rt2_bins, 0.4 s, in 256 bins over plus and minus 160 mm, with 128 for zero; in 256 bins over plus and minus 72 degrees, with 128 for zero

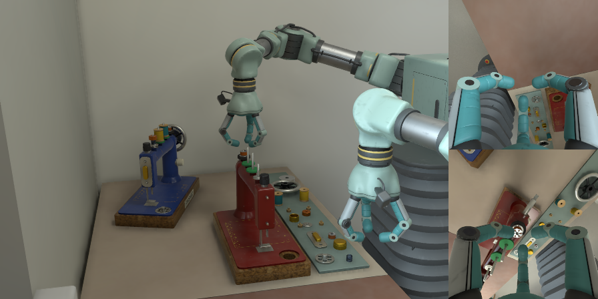R 524 -156 228, 0 0 -100, -99 -12 0, 31, tips 0 -25 132, 20 11 132, -20 11 132. L 360 302 167, 0 0 -100, 95 30 0, 33, tips 0 24 133, 21 -12 132, -21 -12 132. Base. Camera 711 1112 600, -10 -95 -29, -99 11 -3

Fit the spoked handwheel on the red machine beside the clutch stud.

0 84 72 83 128 128 127 189 128 129 128 128 128 128 128 128 128 128 128 128 128 128 128 195 128 128 128 128 128 128 128 128 128 128 128 128
